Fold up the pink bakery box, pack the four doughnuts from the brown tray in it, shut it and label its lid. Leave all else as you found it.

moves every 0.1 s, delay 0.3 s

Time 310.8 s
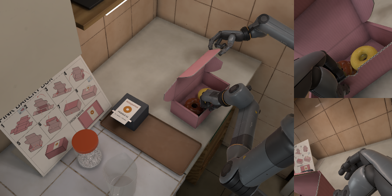C551 R581731506441548435425500567033t517522623i526572625m506572624r487541566e687702455 L568759447497600503573504432000t518462622i524449623m506449623r486457556e568703341

hold
hold
hold
R499504499501501500500t500497500i500503500m500503500
R499507497503501499500
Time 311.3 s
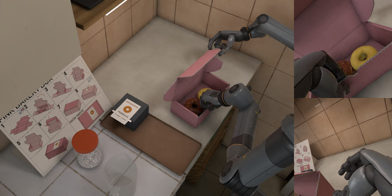C551 R580732506441548434425500567034t517521623i526572625m506572624r487541566e687702455 L568759447497600503573504432000t518462622i524449623m506449623r486457556e568703341

R499509496504502498500t500495500i501505500m500506500
R498508496504502498500t500498500i500502500m500502500
R497508496504502498500t500494500i501506500m500505500
R497508495503502499500t500498500i500502500m500501500
R492506488t500495500i500505500m500505500
R487503482498499501500t501500500i500500499m500501500
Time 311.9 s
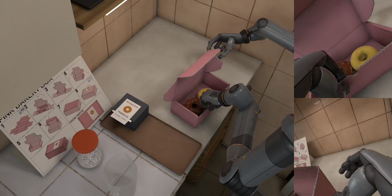C551 R580735505441552438427498568041t517518623i526576625m506576624r487541566e688703453 L568759447497600503573504432000t518462622i524449623m506449623r486457556e568703341

R487500484497498501500m500499500
R491500490496498501500t500504500i500497500m500497500
R493500493496498502500t500504500i500499500m500499500
R493501493497498502500t501512499i500495500m500496499r500500498
R493501493497499501500t502522496i499490499m500491498r500500497
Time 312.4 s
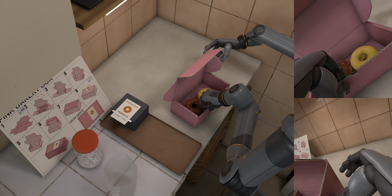C551 R576737498441552439427498568049t517514623i527579624m506580625r487541566e687705449 L568759447497600503573504432000t518462622i524449623m506449623r486457556e568703341

R493501493497499501500t502524494i499488498m500489497
R493500495t502524493i499486498m500487497r500500497
R493500497t501511497i499493499m500493499r500500497
R492500497t501509498i499491499m500491499
R492500496t501508497i499492498m500492498r500500497
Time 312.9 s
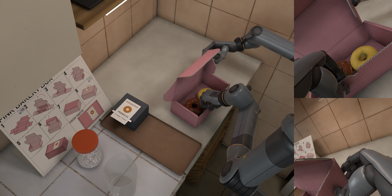C551 R572737494441547434425500567021t518533621i526570624m506571623r487541564e684705449 L568759447497600503573504432000t518462622i524449623m506449623r486457556e568703341

R492500496t502511495i499491497m500491497
R494501496t501508497i500496499m500495499r500501497
R496501496t501508498i500495499m500494499r500501497
R497501497t500504499i500497500m500496500
Rt500501501i500497500m500496500r500501498
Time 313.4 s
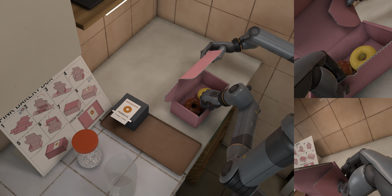C551 R569737493441547434425500567003t518542619i525561622m506562621r487541560e682705449 L568759447497600503573504432000t518462622i524449623m506449623r486457556e567702341

Rt500498502i500499501m500498501
Rt500496502i500500501m500499501
Rm500498501
Rt500498501m500498500
Rt500501500r500500501
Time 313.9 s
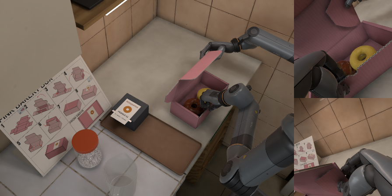C551 R568737493441547434425499567004t517541621i525560623m506562623r486543556e682705449 L568759447497600503573504432000t518462622i524449623m506449623r486457556e567702341

Rt501504499
Rt501507498i500498500m500497499
Rt502512496i500495499m500494498
Rt502515495i500493498m500492497
Rt503516493i499492497m500490496
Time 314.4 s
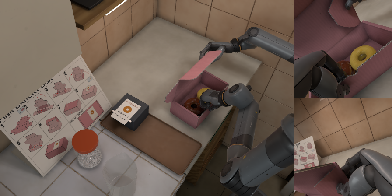C551 R568737493441547434425500566007t517538622i525561624m506562624r486543557e682705449 L568759447497600503573504432000t518462622i524449623m506449623r486457556e568702341

Rt502517493i499492497m500490496
Rt503517492
Rt503520491i499490497m500488495
Rt504521490i499489496m500487495r500500499
Rt504522489m500486494
Ri499488496
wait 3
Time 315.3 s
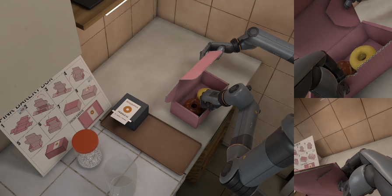C551 R568737492441547434425499566000t517542621i524558624m506560623r486543556e682705449 L568759447497600503573504432000t518462622i524449623m506449623r486457556e568703341

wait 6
Lt503476489i499514493m500512493
hold
Rt504520490i499489496m500487494
Rt503517492i499491496m500488495
Rt502512495i500494498m500492497
Rt501504498i500498499m500497499
R501502500t500499500i500501500m500501500
R504502502t500499500i500501500m500501500
R507502505
R511501510i500500499m500500499
R515500514t500499499i500501499m500501499
R518497517t500489501i501508500m500508500r500499504
R518494519t500491501i500505500m500505500r500499505
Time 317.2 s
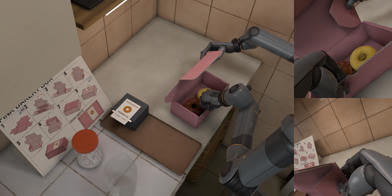C551 R570737493441547434425500566007t516538622i525561624m506563624r486543556e682705449 L568759446497600503573504432000t517462622i524449623m506449623r486457556e568703341

R519488523t500487502i501509501m500508501r500498506
R519485524t500491501r500499505
R512489517t500493501i500504501m500503501r500499505
Ri500501500
Rt500498500r500500503
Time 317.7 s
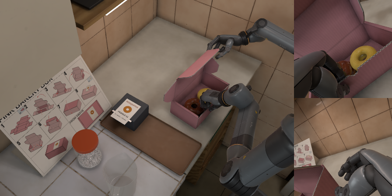C551 R580733503441547434425500567026t516527623i526570624m506571624r487541562e687703453 L568759447497600503573504432000t517462622i524449623m506449623r486457556e568703341

R499501500
R500503499501500499500 Lt503482492i499510495m500509495
R505513493505503495500 L502505499499498499500t501494498i500504499m500503499
R511523484509507490500 L502503499t500501500i500499500m500499500
R515523477511508488500 L502501499499497500500t500501500i500499500m500499500
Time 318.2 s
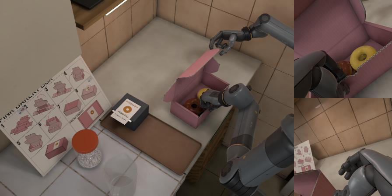C551 R582731506441547434425500566034t516522623i526572625m506573625r487540567e688702455 L568759447497600503573504432000t517462622i524449623m506449623r486457556e568703341

R516518474511508488500m500499500 L502499499500497500500
R517514472511506487500 L502498499i500499500
R517510470512505487500 L501497500t500503500i500497500m500497500
R515506468512504486500 L500496500t500508500i501489500m500489500r500502504
R514503467512502486500 L500494500t500506501i501493501m500491501r500501505
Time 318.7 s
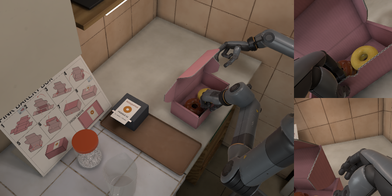C551 R588742496445568450434501575034t516522623i526572625m506572625r487540567e698706444 L569759446497600502576503435001t517465622i524447624m506447623r486457556e569703341

R511499467512500486500i500499500 L500484500t500509501i501490501m500489501r500502506
R508498468512499486500e501503472 L499474499500500499500t500504501m500494501r500501505e493496499
R503497469513498486500 L494473491499500496500t500504501i501493501m500494501r500501505
R497496470513496486500 L488477481499500493500i500496500
R489496473512495487500 L480484473499500490500
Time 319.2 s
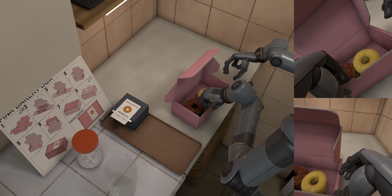C551 R596745479464588470437500577033t516522623i526572625m506572625r487540567e705709427 L569754446498600503576503435021t517473623i525436624m506436624r487459562e569703341

R483498476512494488500m500499500e486502508 L472489469500500488500
R475500479512492489500t500501500e482502520 L465494471501500487500
R471503483512491490500t500502500i500499500m500499500e478501529 L461498475502499488500i500499500m500499500
R474514489509493493500t501503500i500498500m500498499e480501523 L458500480503498490500
R482524494506495496500t500501500m500497500 L456502484504497491500
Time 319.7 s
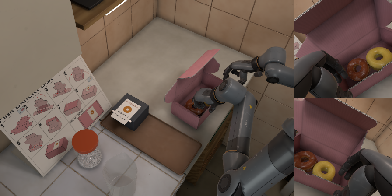C551 R592743465488599490430498572033t516522623i526571625m506571625r487540567e700710421 L559744434514599502576491435028t517476624i526431624m506431625r487459566e563697329

R490528497503497498500t501503500i500498500m500498500 L455503488505497492500
R497528498t501512498i500494499m500494499r500500497 L455503491506497494500
R500523499t500504500i500495500m500496500r500499500 L455503495507497495500
R501517500t500503500i500496500m500495500 L455504500509496495500e490490501
R500509501t499500501i500497500r500500502 L455503506511495496500
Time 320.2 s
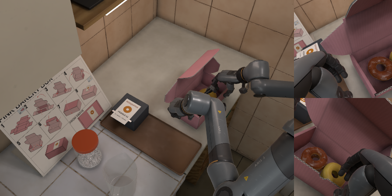C551 R583754461498600503423497564027t517525623i526569625m506568625r487540567e691710430 L537744425531595510575482437029t517476624i526430624m506430625r487459566e557686316

Ri500496500m500495500 L457501511513495497500
Rt500503500i500496500 L463498517515495498500
Rt500504500i500496500m500495500 L470495523517495499500
Rt500504500i500496500 L482492529518495500500
R501500500t500504500i500496500m500495500 L492488533518496502500
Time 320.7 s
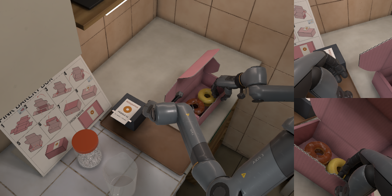C551 R583760461498600502423497564014t517531623i525562624m506561625r487540567e691710429 L513745429537588530578488439029t517476624i526430624m506430625r487459566e552683318

Rt500504500i500496500m500495500 L503484536518496503500
Rt500504500i500495500m500495500 L510484534517497503500
R500502500t500504500i500495500m500496500 L509490521510498501500
R500505500t501505498i500498499m500497498r500500499 L504496507504499500500
R500507500t502517493i499493496m500492495r500500497
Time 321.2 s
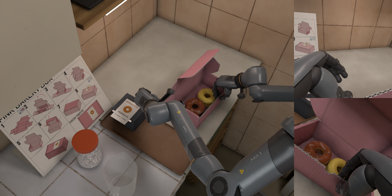C551 R583760461498600502423497564002t517536623i524556625m506554625r487540567e692710429 L507739446533573560583508444029t517476624i526430624m506430625r487459566e555690326

R500507499t504527487i499488494m500487492
R500506500t504529486i499487494m500486492r500500497
Rr500500497
Rr500500497
Rr500500497
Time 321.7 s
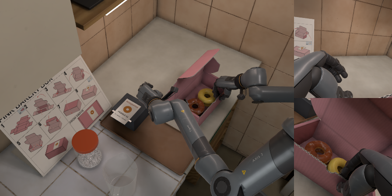C551 R583761461497600503423496564000t516539622i524553623m506553624r487540565e691710429 L509736450532569565583512446029t517476624i526430624m506430625r487459566e558694329

Rr500500497
hold
Rr500501497 L499501501
L498501502
hold
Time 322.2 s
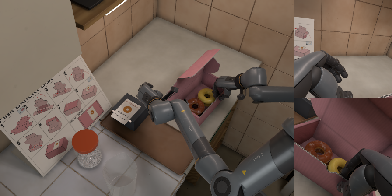C551 R583761461497600503423496564000t516539622i524553623m506553624r487540560e691710429 L509737450532569565583512446029t517476624i526430624m506430625r487459566e558694329

Rr500501499 L499501501
hold
hold
R501506500 L510500489500499500500t500501500i500499500m500499500
R501507499 L521500479t500503500i500497500m500497500
L525501479501500497500m500497500
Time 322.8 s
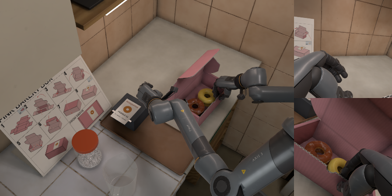C551 R583761461497600503423496564000t516539622i524553623m506553624r487542557e691710429 L509737450532569565583512446029t517476624i526430624m506430625r487459566e558694329

L523501485503501495500t500503500
L520502492504502494500t500506500i500496500m500496500
R500507501 L518502498504503493500i500498500m500498500
L517501504504504493500t500511500i501494500m500494500
L517501508503504493500t500507500i500499500m500499500
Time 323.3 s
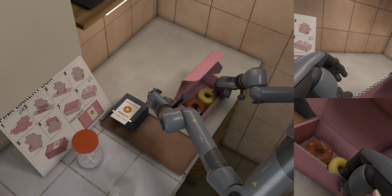C551 R583761461497600503423496564000t516539622i524553623m506553624r487542557e691710429 L519737442534567566584510446033t517477624i526428624m506427625r487459566e565695320

L516500513504504493500t501512500i501494500m500494500
L515499517504503494500t502508500i500498500m500498500
L511499515503503495500t502507500
L508500511502502496500t502498500i500503500m500503499
L506501509502502496500t501491500m500504499
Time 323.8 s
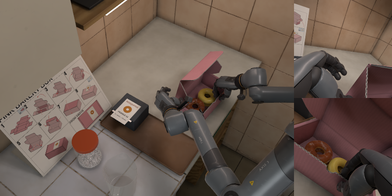C551 R583761461497600503423496564000t516539622i524553623m506553624r487542557e691710429 L529737445547556568581504441048t515487623i526421625m506421625r487459566e562692318

L507501509502502497500t501481498i499507499m500507498r500500497
L506500509502501497500t502473495i499511498m500511497
L506501509502501497500t502473494i499513498m500512497r500500497
Rt506527487r500501499 L504501509t503478494i499512498m500511498r500500497
L502501508t502485495i499509498m500509498
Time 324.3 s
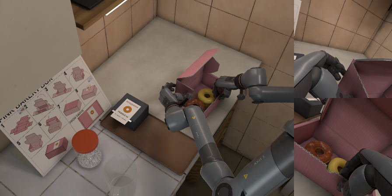C551 R583761461497600503423496564000t516539622i524553623m506553624r487542557e691710429 L534736450553550568578501438041t517482623i526424624m506425624r487459566e557690321

L503500509t502486495i499512497m500513497r500500497
L504500509m500512497r500500497
L504501508t502486495i499510498m500512497
L503501507t501489496i500506499m500509498r500499497
L503501506t500493498i500503500m500506500
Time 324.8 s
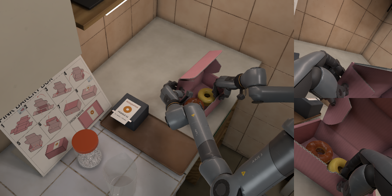C551 R583761461497600503423496564000t517539622i524553624m506553623r486543556e691710429 L535736454555547569578500437004t518459619i525439622m506437621r487459560e557691324

Lt500499501i500500501m500503501
R501507498 Lt500499500m500502500
Lt501500499i500501499m500501498r500501501
Lt501498499i500503499m500502498
hold
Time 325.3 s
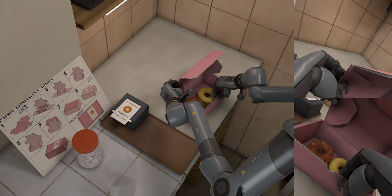C551 R583761461497600503423496564000t517540622i524553624m506552623r486543556e691710429 L535736456555547569578501437002t517458620i525441623m506439623r487458557e558692326

Lt500504503i500497502m500499502r500501508
Lt501495500i500501501m500503501r500500506
Lt502487496i500505499m500507499r500499502
Lt502488496i500505498m500506498r500500497
Lt502491497i500506498m500507498r500500497
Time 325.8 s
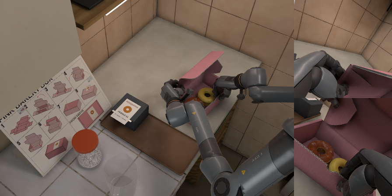C551 R583761461497600503423496564000t517540622i524553624m506552623r486543556e691710429 L536736456555547569578500437004t517460620i525441623m506438622r487460559e558692326

Lt501495499i500504499m500505499r500500497
Lt501493498m500506499r500499497
hold
Lt502491496i500505498r500499498
Lt502490496m500507497
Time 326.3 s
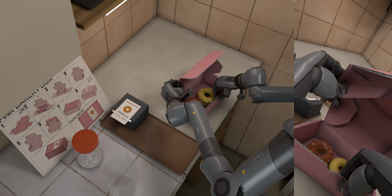C551 R583761461497600503423496564000t517540622i524553624m506552623r486543556e691710429 L536736456555547569578501437002t517459621i525441623m506439623r487459560e558693326

Lt502486494i499508497m500510496r500499499
Lt502484493i499509497r500499499
Lt503478490i499512496m500513495
L501502500t504477489m500514494
Lt504477488i499512495
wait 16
Lt505478490i499512496
Lt504480490i499511496m500513494
Lt503486494i499508497m500510496
Lt501495498i500503499m500503499
Lt500500499i500500499m500500501
L499502496t500501500i500499500m500499500
L496502492t500499500
L492502487t500499500m500500499
L489500483t500501499i500499499m500499499
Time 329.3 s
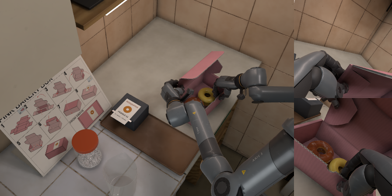C551 R583761461497600503423496564000t517540622i524553624m506552623r486543556e691710429 L536736456555547569578501437002t516458621i525441624m506438624r486457556e558693326

L486497480t501512500i501492499m500493499r500501504
L484494478t501509501i500496500m500497500r500501505
L480488477t500512502i501491501m500493501r500502506e487474484
L478483478t500509502m500495501r500501505e499486483
Rm500487493 L487488486t500508501i500496500m500497500r500501505
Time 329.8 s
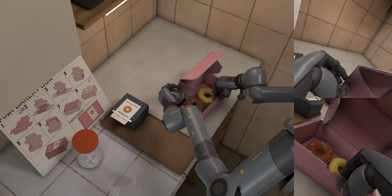C551 R583761461497600503423496564000t517540622i524553624m506553623r486543556e691710429 L532736449555547569578500437011t516463621i525436624m506434624r486458557e552685321

L495496495
hold
Lr500500501
Lt500501500
hold
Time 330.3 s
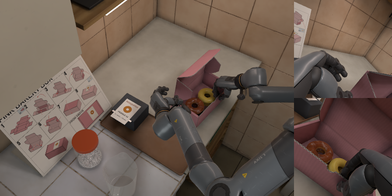C551 R583761461497600503423496564000t517540622i524553624m506553623r486543556e691710429 L525730440555548569578500437033t517477624i526428624m506427624r487460566e550678315

R501506499t503515494i499493497m500493497 L499504502499503502500t500503500i500498500m500498500
R500504498499501499500t500499500i500499500m500499500 L499511505499508506500
R500502498499502499500i500501500m500501500e500500501 L499516508499512510500t500504500i500496500m500497500
R500500497t500499500i500502500m500501500e501499504 L499517508499513511500
R500498497500501500500t500501500i500500499e501499505 L499517508499513511500t500504500i500496500m500497500
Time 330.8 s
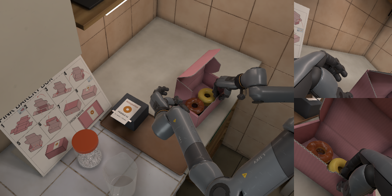C551 R583761461497600503423496564000t517539622i524553624m506553624r486543556e691710429 L525731441556549566576502435036t517479623i526427624m506427624r487460566e550678315

R500497498t501500500i500501500 L500517507498513511500
R500496499t501495500i501506500m500507499r500499502 L500516507498513511500t500504500i500497500m500496500
R500496500t501491500i501509501m500511500r500499505 L500517506499513511500
R500492500t500493500i501506500m500508500r500498506 L501518507499513510500t500503500i500497500m500496500
R500483500t500493501i501507501m500507501r500498506 L500517507498512511500
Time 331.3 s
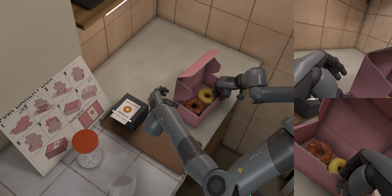C551 R583760460498600503425496566002t517537623i524555624m506555624r486543556e691710430 L524741444559562551556513418045t516484623i526422624m506423624r487460566e552687326

R502473500t500495501i501505501m500504501r500499505 L500517507498512511500t500504500i500496500m500497500
R503465500t500495501i501506501m500505501r500499504 L500518507498513511500
R505459500499500500500t500496500i500505500m500504500 L501517507498513511500t500504500i500496500m500497500
R507452500498499500500m500503500 L501516507498512511500m500497500
R507448499t500497500i500503500m500503500r500500501e495499507 L500513505499509508500
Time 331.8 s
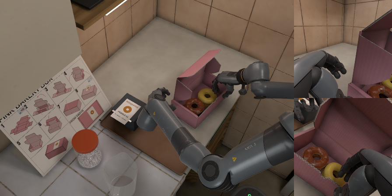C551 R583751460497600503425496566024t517526624i525566625m506567625r487540564e692710430 L524751447556575535532519407054t516488623i527418624m506418624r487460566e550690338

R504447498499499501500e489499508 L500506503500505504500
R497448497500499502500t500497500i500503500m500503500e485497517
R489449496502499504500e480495524
R481452496505500506500t500496500i500504500m500504500e474494523
R472458497507500508500e472491527
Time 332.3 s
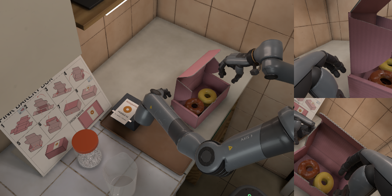C551 R585727460496600501424497565032t517522624i526571625m506571625r487540567e690710432 L524758450550583525514521403059t516491623i527415624m506415624r487460566e549690348

R464465499508500510500t500496500i500504500m500504500e472489524
R459474501510501512500e473487524
R456483502512501513500t500497500i500503500m500503500e476486523
R455490504513501513500e479488516
R456496506512501513500t500497500i500502500m500502500e481490510
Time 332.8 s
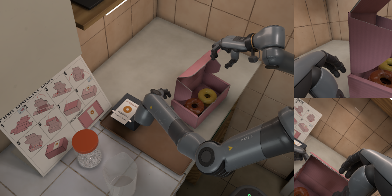C551 R570702459482598512426478563042t517517624i526576625m506576625r487540567e677706445 L524758450550583525514521403059t516491623i527415624m506415624r487460566e549690348

R457501506512501513500m500502500e481486515
R467502505510501511500e486487514
R485502504i500501500
hold
hold
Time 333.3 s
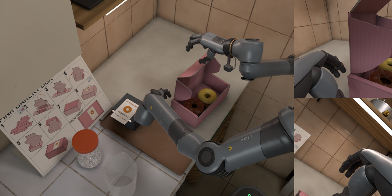C551 R546697463462586535435448556049t517514624i526579625m506580625r487540567e664699455 L524758449550583525514521403059t516491623i527415624m506415624r487460566e549690348

hold
hold
R499506501 L504507499
R499511502500501500500 L509513498
R500512502 L512515498
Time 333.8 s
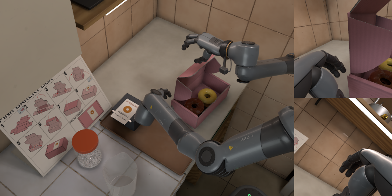C551 R545698463459584536437445555050t517514624i527580625m506580625r487540567e663697456 L524758450550583525514521403059t516491623i527415624m506415624r487460566e549690348

R502512501 L511513499
R507515496499500499500 L507508499
R512518491498501498500 L503503499
R513519488497501497500
R513520488497500496500
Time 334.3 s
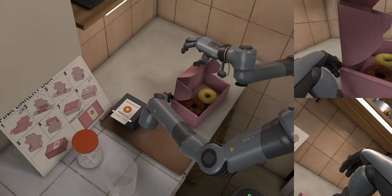C551 R545704464459584537437445556050t517514624i527580625m506580625r487540567e664698456 L529764449550583525514521403060t516491623i527415624m506415624r487460566e552692348

R511522490496499495500e508504498 Li500501501
R508524493495500494500
R505525496495500494500
R502526498494500493500t500501500i500498500m500498500
R500525499493500492500t500504500r500500499 Li500502500
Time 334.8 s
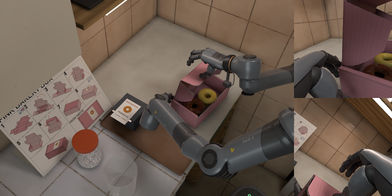C551 R551713458464588532435452559049t517515624i527580625m506580625r487540567e669701453 L529764449550583525514521403060t516491623i527414624m506415624r487460566e552693348

R499523500493500492500t500509499i500495499m500495499r500500497
R502520498497500497500t501514498i499492499m500492498
R507518495503500504500t500497500i500499500m500499500r500500501
R511517492509501509500t501494501e520505499
R513518490511501512500m500501501 Li500502499
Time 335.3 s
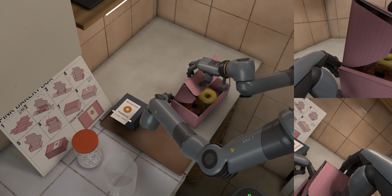C551 R553727457477595521429469564040t516520623i526577624m506577624r487540565e669702450 L529764449550583525514521403060t516491623i527414625m506415624r487460566e552693348

R512517490512500513500t500495501
R512518490512500514500t500499500 Li500503499
R511521490512500514500i500499500m500499500 Li500503500
R510522490511500513500t500501500
R506516494507500508500t500504500m500498500
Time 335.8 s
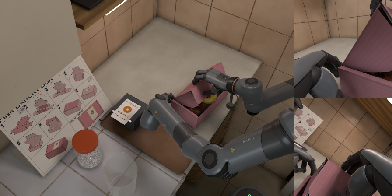C551 R558735452461585536437447557044t517516624i526577625m506577625r487540567e677705448 L529764449550583525514521403060t516491623i527414624m506415624r487460566e552693348

Rt500508499i500497499m500496499r500500498
Rr500500497 L500500500500501500500
Rt501506499i500497500 L500500500
Rr500500497 Li500503501
R500501501501500501500r500500497
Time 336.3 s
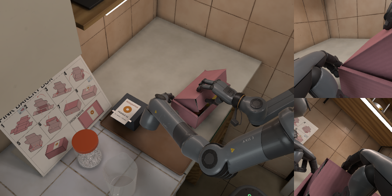C551 R562742449450574545445432550042t516517623i526576624m506576625r487540566e681706446 L529764449550583525514521403060t516491623i527415624m506415624r487460566e552693348

R502507498503499503500r500501498
R505512495504499504500 Li500503500
R505512495501499501500 Li500503500
R503509497497500498500t501504500i500498500m500498500r500500501
R502504498496500496500t500501500i500499500m500499500r500499500
